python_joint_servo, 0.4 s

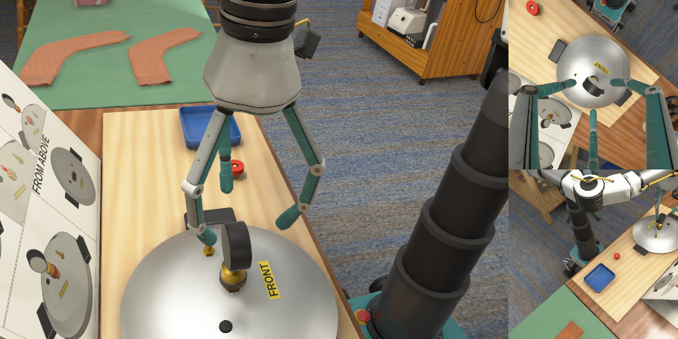R joints 82 7 -83 72 -100 93 154, 530 118 1049, 0 0 -100, -1 100 0, 78, tips 0 -45 200, 39 23 200, -39 23 200. Torso joints 492. Camera 659 434 1380, -32 -72 -62, -94 34 8
arm.servo_j([1.424, 0.118, -1.447, 1.252, -1.747, 1.625, 2.681])
arm.gripper.move(0.078)
arm.move_thumb(0.000, -0.045, 0.200)
arm.move_index(0.039, 0.023, 0.200)
arm.move_middle(-0.039, 0.023, 0.200)
torso.move(0.492)

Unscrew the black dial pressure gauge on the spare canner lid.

arm.servo_j([1.349, 0.109, -1.493, 1.218, -1.808, 1.541, 2.658])
arm.gripper.move(0.056)
arm.move_thumb(0.000, -0.033, 0.200)
arm.move_index(0.028, 0.017, 0.200)
arm.move_middle(-0.029, 0.017, 0.200)
